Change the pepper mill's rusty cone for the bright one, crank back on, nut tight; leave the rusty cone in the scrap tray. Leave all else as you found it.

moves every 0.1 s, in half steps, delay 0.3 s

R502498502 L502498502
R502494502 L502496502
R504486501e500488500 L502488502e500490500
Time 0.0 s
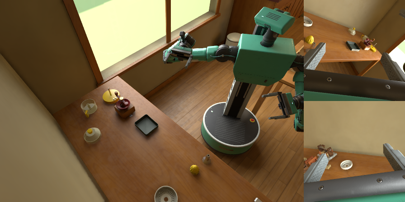C550 R524661445459507409409498541110e523725553 L641705399401507493490459591110e738781418

R505474503e500478500 L504476501e500476502
R505464503e500466500 L505462503e500464502
R505454503e500454502 L505454503e500458500
R502446502e499444504 L502446502e497452495
R502444502e499440506 L502446502e496450493
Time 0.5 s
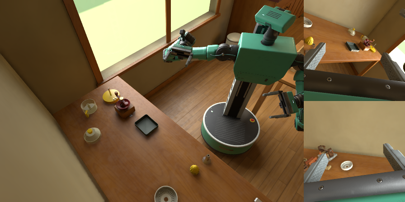C550 R524657445459507409409498541110e523722553 L641702398401507493490459590110e738779418

R502450502e499448504 L502452502e497454497
R504454501e500456500 L502456502e500458500
R504456501e500458500 L502456502e500458500
R504454501e500456500 L504456501e500458500
R503458503e500460500 L504458501e500460502
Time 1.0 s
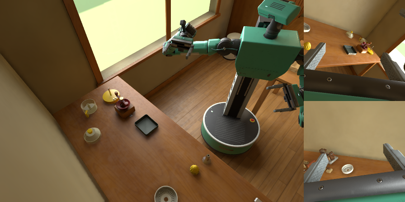C550 R524644445459507409409498541110e522709554 L641688399401507493490459590110e738766417

R503458503e500460500 L504458501e498460502
R504456501e500456500 L502456502e498458500
R504454501e500454500 L502456502e500458500
R504456501e500456500 L502456502e500458500
R503454503e500456502 L504454501e500458500
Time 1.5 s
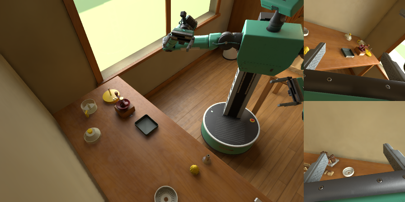C550 R524633445459507409409498541110e522698554 L641677399401507493490459590110e738755417

R503454503e500456502 L505454503e498458500
R505456503e500458500 L503456503e500458502
R504454501e500456500 L502456502e500458500
R504456501e500456500 L504458501e500458500
R502462502e502466498 L504464501e501464506
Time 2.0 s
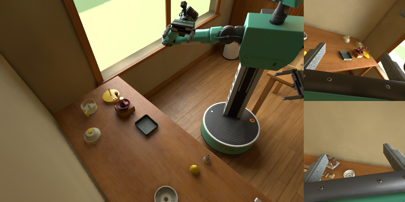C550 R524621445459507409409498541110e522686554 L641665399401507493490459591110e738744417

R505474503e501482494 L502474502e504472509
R505486503 L502486502
hold
hold
hold
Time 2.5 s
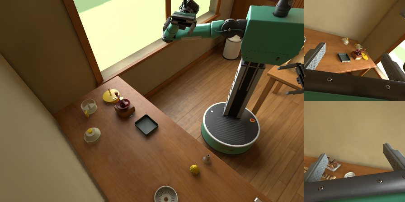C550 R524612445459507409409498541110e523677553 L641657399401507493490459591110e738733418

hold
hold
B501497499
B504491496
B508483492
B512474488
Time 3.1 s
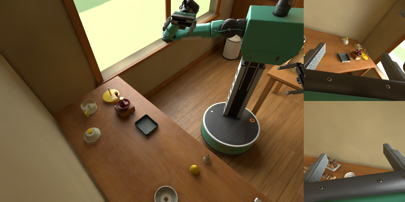C550 R524613445459507409409498541110e523677553 L641657399401507493490459591110e739733418

B515465484
B518458481
R495500505 B521452478
B523447475
B525442473
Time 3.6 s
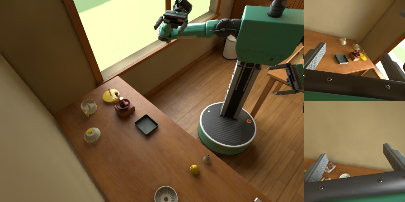C550 R511612449455507411411498545110e512677558 L626657399400507496494458591110e723733415

B526439472
B527436471
R501498504 B528435470
B528435470
B528435470
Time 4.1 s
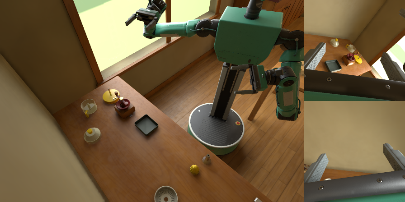C550 R473612465447507415415498553110e485677572 L583657404400507505502459591110e682733411

B526438472
B525442473
B523446475
B521451477
B518458481
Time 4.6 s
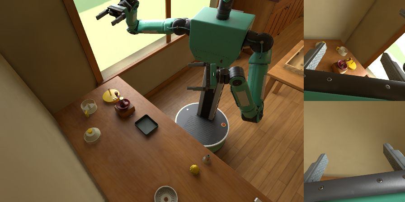C550 R429613488438507421421498562110e454677593 L532657415402507516512459590110e632733411

B515465484
B512473487
B509481491
B505490495
hold
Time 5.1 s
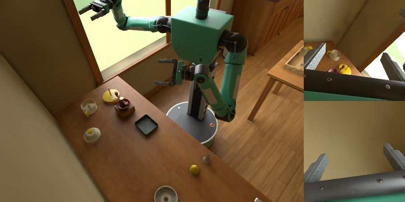C550 R400613507433507427426498568110e433676610 L497657426403508524519459589110e597733414

hold
hold
hold
hold
hold
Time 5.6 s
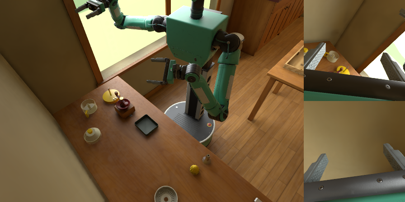C550 R395612511431507428428498569110e429676614 L491657429404507526521459589110e589733415

hold
hold
R506496501
Re496508491
Re488522474
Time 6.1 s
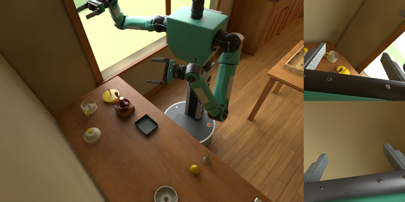C550 R394613511431507428428498569110e429677614 L490657429404507526521459589110e589733415

Re483532461
Re482534455
Re483534451
Re481538445 L504498501
R506496501e486526456
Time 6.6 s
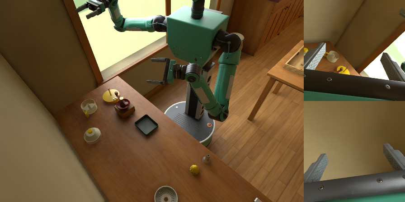C550 R395613511431507428428498569110e427681609 L490657429404507526520459589110e589733415

hold
hold
hold
hold
hold
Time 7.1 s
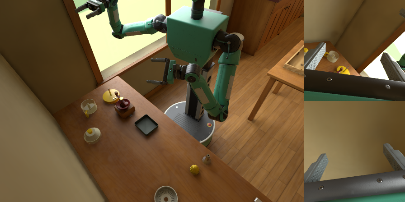C550 R395613511431507428428498569110e423688598 L490657429404507526520458589110e588733415

R507512494494508493460
R510528490489516486460
R513540485483520481460
R515546484483522479460e496518474
R515550484483524477500
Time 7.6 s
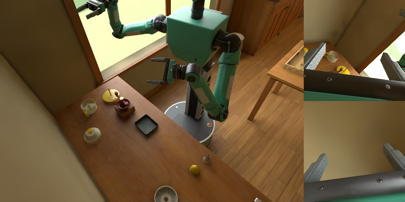C550 R395614511430507429429500570102e423688598 L490657429404507526520459589110e588733415

R515550484480526476500
R515550484480526476500
R517550484483526477500e489518449
R516550482483524477500
R516552482481524478500
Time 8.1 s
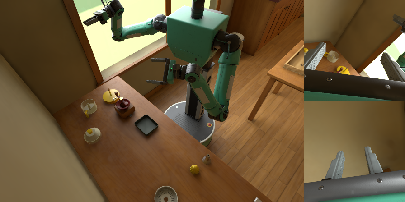C550 R397626507418512444448525581040e422692592 L490657429404507526520459589110e589733415

R517550484480526476500
R517552484482526475500
R517550484483524477500
R518550482483524477500e489476486
R520550481483522477500e473400551
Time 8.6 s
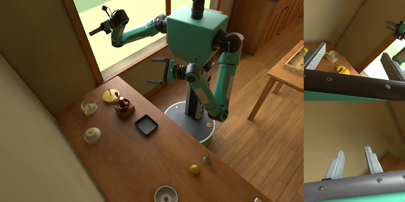C550 R401641502411523461475548584040e420697578 L490657429404507526520459589110e588733415

R518548488483522477500e471360572
R515550493483522477500e481370551
R514548489485522477500e487388523
R515550484485522477500e491404504
R516552482482524475500e492424490
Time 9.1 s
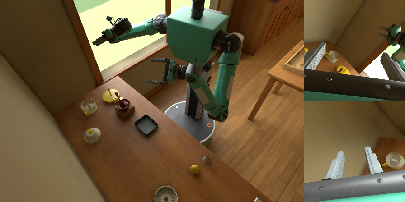C550 R405654497410536476505564577040e416683579 L490657429404507526520459589110e588733415

R517554484482524473500e493446479 Le502498500
R519554485482524473500e494466473 Le502498498
R521554483480524476500e495484468
R522554481480526476500e494496464
R522556481482526475500e495500466
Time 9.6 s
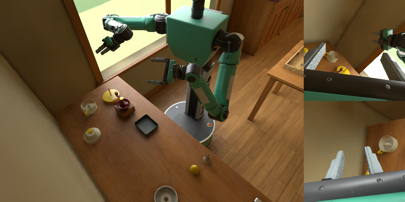C550 R408668493415552488534571562040e414660580 L490657429404507526520459589110e589733416

R522556479483524477500e495498470
R522558479481524478500e498488474
R524558478480524476500e498486480
R524558478480526476500e499494476
R523558476480526476500e497508478
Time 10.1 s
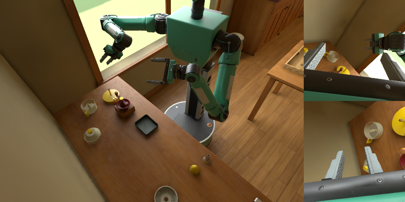C550 R413683488427568496562569539040e412658572 L490657429404507526520459589110e589733415

R523558476482524475500
R523558476480524476500
R525560476480524476500
R525558476481524478500
R523556476481524478500
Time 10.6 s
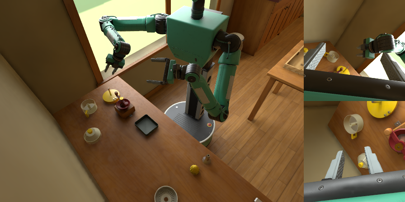C550 R418699481443582499582557511040e412658567 L490657429404507526520459589110e589733415

R523556476480524476500
R523556476482524475500
R523556474483524477500
R525556474481524478500
R525556474480526476500
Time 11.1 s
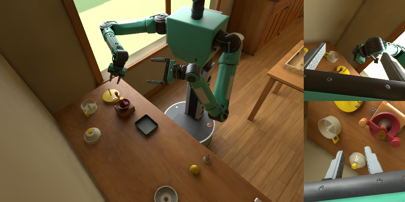C550 R424716475461592494591537482040e412667565 L490657429404507526520459589110e589733415

R521550477483524477500
R518542480484518483500
R513528487489512488500
R509510494
hold
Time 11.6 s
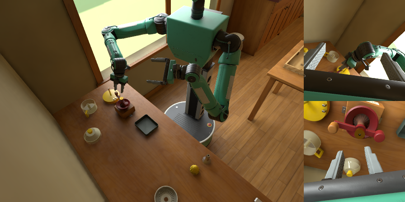C550 R429731468480597486589512457040e413676564 L490657429404507526520459589110e589733415

hold
R502498502
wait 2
R503496503
R505496503
hold
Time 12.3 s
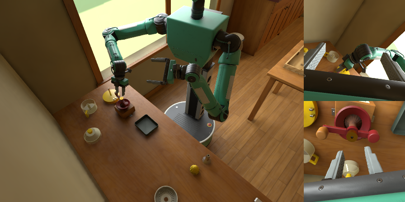C550 R431735466484597482588505452040e413678565 L490657429404507526521459589110e589733415

hold
hold
R500512502505502495500
R499526504512502489500
R499542506519502483500
R499552506524504480500
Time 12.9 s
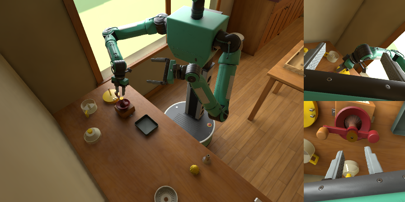C550 R431734466484597482588505452040e413678565 L490657429404507526521459589110e589733415

R499548504519504483500
R499536504512502491500
R503526503
R502518502
R502510502
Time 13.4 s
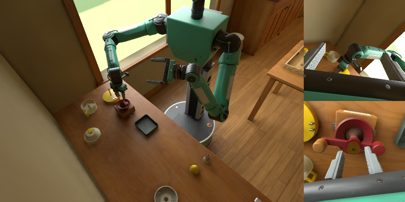C550 R430745467498600498587501450040e414682559 L490657429404507526520458589110e589733415

R502506500
hold
hold
R502496502500500500475
hold
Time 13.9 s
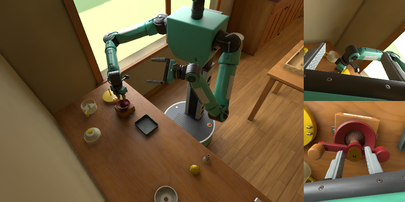C550 R430750467499600500587501450040e415684558 L490657429404507526521459589110e589733415

hold
hold
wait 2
R502498502500454500500
R502498502500410500500
R502498502502390500500e497486495
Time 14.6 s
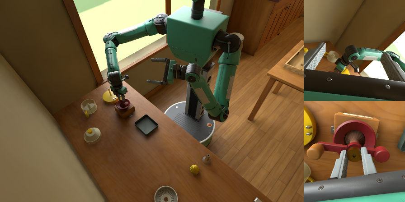C550 R430751467499600500586501450026e415685558 L490657429404507526520459589110e589733415

R502498502502390500500
R500498502502390500500
R500498502502390500500
R500498502502390500500e497486495
R500496502502390500500
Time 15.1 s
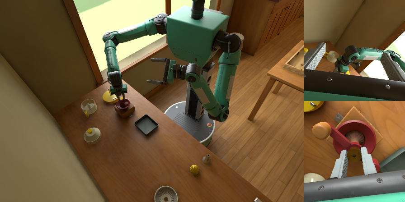C550 R430751467499600500598501519026e414682558 L490657429404507526521459589110e589733415

R500496502502390500500
R500496502502390500500
R500496502502390500500
R500496502502392500500e498486490
R500496502502390500500
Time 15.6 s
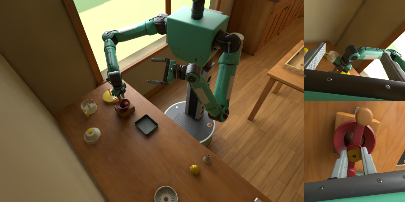C550 R430750467500600500536500593026e414680557 L490657429404507526520459589110e589733415

R500496500500390500500
R500496500500390500500
R500496500500390502500e498488492
R500496500500390500500
R500496500502398500500
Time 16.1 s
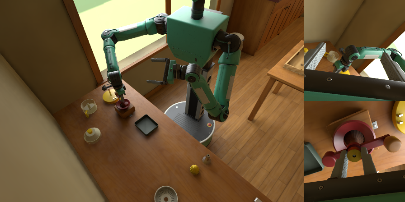C550 R430750467500600500441500580026e413677557 L490657429404507526521459589110e589733415

R500496500500434502500
hold
R500496500500496500500
hold
hold
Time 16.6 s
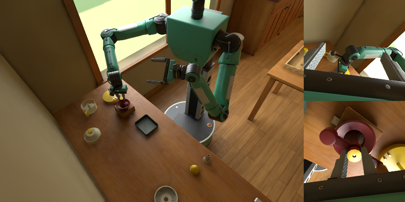C550 R430750467500600500400500506026e413675556 L490657429404507526521459589110e589733415

R500496500500500500512
hold
hold
R504498501
R504498501498508502500
R504498501498546502500
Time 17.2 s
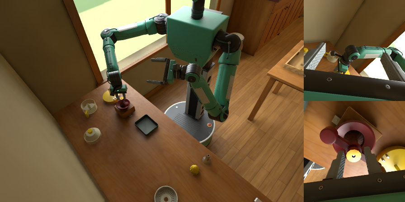C550 R429750467500600500400500503038e413675556 L490657429404507526521459589110e589733415

R502498502500588500500e501504496
R502498500500608500500
R502498500498612500500
R502500502498612502500
R502498502500612502500e501508496
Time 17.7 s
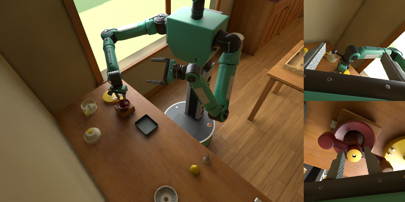C550 R430750467500600500406500535038e413676557 L490657429404507526521459589110e589733415

R504498501500612500500
R502496500498612500500
R502498502498612500500e502508498
R502498502500612500500
R502498502500612500500
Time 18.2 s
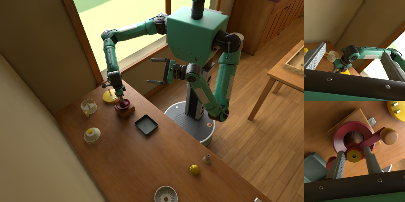C550 R430750467499600500481500598038e413678557 L490657429404507526520459589110e589733415

R502498500500614502500
R502498500500612502500e503510493
R504498501498612500500
R504498501498612500500
R502498502500612500500e502510500
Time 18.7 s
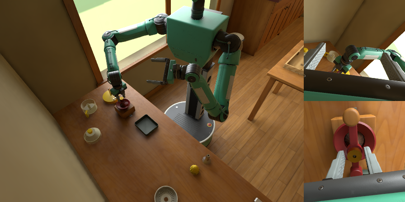C550 R430750467499600500575500567038e414681558 L490657429404507526520459589110e589733415

R502498500500612500500
R502498500498612502500
R502498502498612502500e503512497
R502498502498612500500
R502498502498612500500
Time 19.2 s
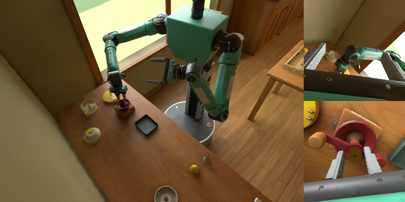C550 R430750467500600500595500470038e414684558 L490657429404507526521459589110e589733415

R502498500500612500500e503512495
R504498499500612500500
R502498500498614500500
R502498502498612500500e504512499
R502498502498612500500
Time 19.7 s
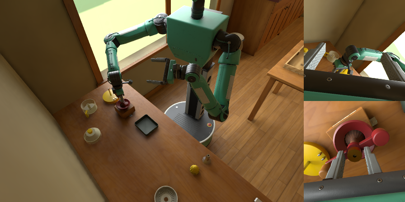C550 R430750467499600500534500406038e415687559 L490657429404507526521459589110e589733415

R504496501500612502500
R504498501500604500500
R502498500500566500500
R500498500500526500500
R502498502
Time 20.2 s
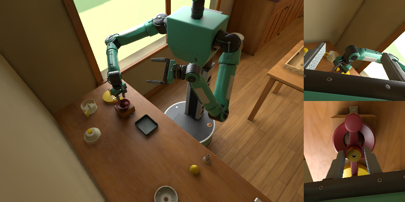C550 R430750467500600500429500429038e416691559 L490657429404507526521459589110e589733415

R502498502500500502477
R502498502e497494497
hold
hold
hold
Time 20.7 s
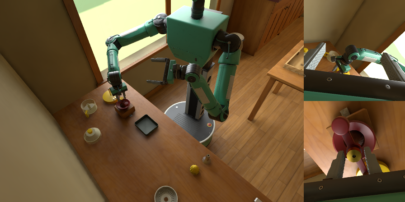C550 R430750467500600500411500454038e417692559 L490657429404507526521459589110e589733415

hold
R502498500500454500500
R502498500500408500500
R502498500500388500500
R502498500500388500500e495482495
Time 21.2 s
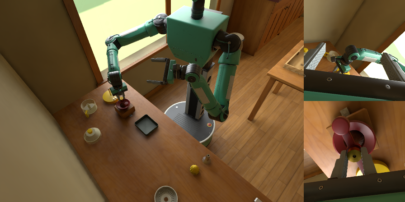C550 R430750467499600500413500451026e417691559 L490657429404507526521459589110e589733415

R502498500502390500500
R502498500502388500500
R502498500502388500500
R502498500502388500500
R502498500502388500500e496484491
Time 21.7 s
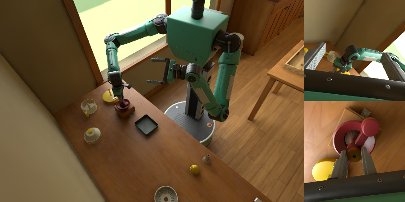C550 R430750467499600500495500400026e416688559 L490657429404507526521459589110e589733415

R502498500502388500500
R502498500502386500500
R502498500502388500500
R502498500502388500500e496486493
R502498500500388500500
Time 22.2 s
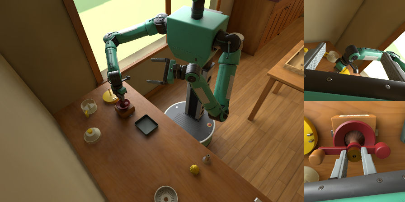C550 R430750467500600500583500445026e415685558 L490657429404507526521459589110e589733415

R502498500500388500500
R502498500502388500500
R502498500502388500500e498490492
R502496500500388500500
R502496500500386500500
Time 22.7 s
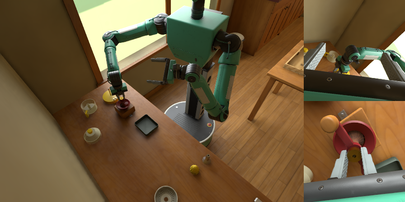C550 R430750467500600500591500542026e414682558 L490657429404507526520459589110e589733415

R502496500502388500500e498488490
R502496500502388500500
R502496500502388500500
R502496500502388500500
R502496500502388500500e498486490
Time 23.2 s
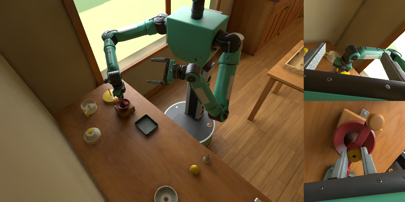C550 R430750467500600500510500599026e413679557 L490657429404507526521459589110e589733415

R502496500500388500500
R502496500500386500500
R502496500500388500500
R502496500500396500500
R502496500500434500500e499490494
